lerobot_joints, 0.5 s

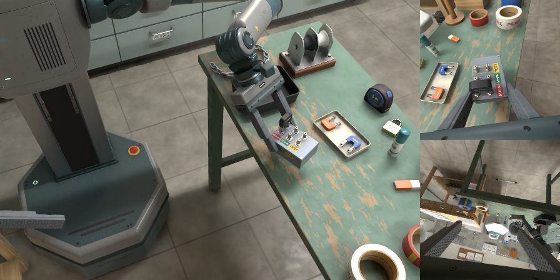R joints 58 3 -3 95 73 -108 146, 670 -17 287, 14 87 -46, -99 10 -10, 128. L joints -27 77 26 143 44 -85 -112, 463 514 76, 58 28 -77, 40 -91 -3, 70. Torso joints 585. Camera 979 105 905, -56 23 -80, 38 92 0
{"right_j1.pos": 58.3, "right_j2.pos": 3.2, "right_j3.pos": -2.8, "right_j4.pos": 95.3, "right_j5.pos": 72.5, "right_j6.pos": -107.7, "right_j7.pos": 146.2, "right_grip.pos": 100, "left_j1.pos": -26.8, "left_j2.pos": 76.9, "left_j3.pos": 25.7, "left_j4.pos": 143.1, "left_j5.pos": 43.6, "left_j6.pos": -85.5, "left_j7.pos": -111.5, "left_grip.pos": 54, "t1.pos": 585.3}

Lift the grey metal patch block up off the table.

{"right_j1.pos": 65.1, "right_j2.pos": 4.7, "right_j3.pos": -21.3, "right_j4.pos": 90.5, "right_j5.pos": 77.0, "right_j6.pos": -100.6, "right_j7.pos": 133.6, "right_grip.pos": 69, "left_j1.pos": -32.9, "left_j2.pos": 104.5, "left_j3.pos": 20.5, "left_j4.pos": 143.0, "left_j5.pos": 34.3, "left_j6.pos": -61.6, "left_j7.pos": -108.2, "left_grip.pos": 47, "t1.pos": 586.4}
